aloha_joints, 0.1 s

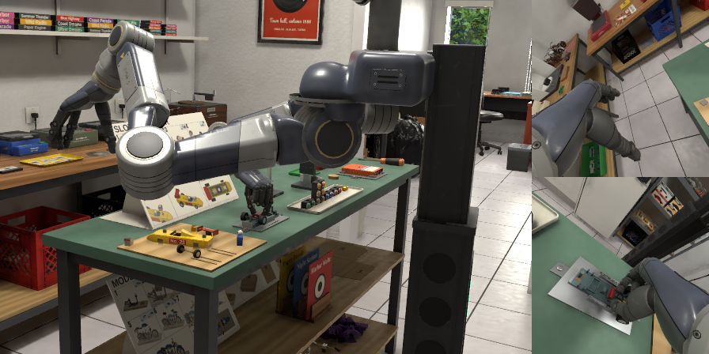R joints 50 88 -110 72 114 -104 -151, 394 -325 35, -4 1 -100, -99 16 4, 6, tips 15 31 124, 16 61 125, 7 45 64, -10 41 58, -21 41 52. L joints 32 84 -52 86 52 -99 37, 585 176 276, 0 0 -100, -100 0 0, 96, tips 15 12 123, 21 -106 124, 4 -106 125, -13 -107 122, -28 -104 102. Torso joints 587. Base. Camera -180 1237 499, 33 -92 -21, -94 -34 4
[0.558, 1.459, -0.911, 1.497, 0.905, -1.727, 0.644, 1.00, 0.015, 0.012, 0.123, 0.021, -0.106, 0.124, 0.004, -0.106, 0.125, -0.013, -0.107, 0.122, -0.028, -0.104, 0.102, 0.873, 1.534, -1.925, 1.256, 1.987, -1.817, -2.627, 0.07, 0.015, 0.031, 0.124, 0.016, 0.061, 0.125, 0.007, 0.045, 0.064, -0.010, 0.041, 0.058, -0.021, 0.041, 0.052, 0.587, 0.000, 0.000, 0.000]

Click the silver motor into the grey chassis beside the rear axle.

[0.558, 1.459, -0.910, 1.497, 0.906, -1.727, 0.644, 1.00, 0.015, 0.012, 0.123, 0.021, -0.106, 0.124, 0.004, -0.106, 0.125, -0.013, -0.107, 0.122, -0.028, -0.104, 0.102, 0.888, 1.531, -1.916, 1.258, 1.994, -1.819, -2.646, 0.00, 0.016, 0.044, 0.120, 0.017, 0.049, 0.121, 0.007, 0.045, 0.063, -0.010, 0.042, 0.057, -0.021, 0.041, 0.052, 0.586, 0.000, 0.000, 0.000]
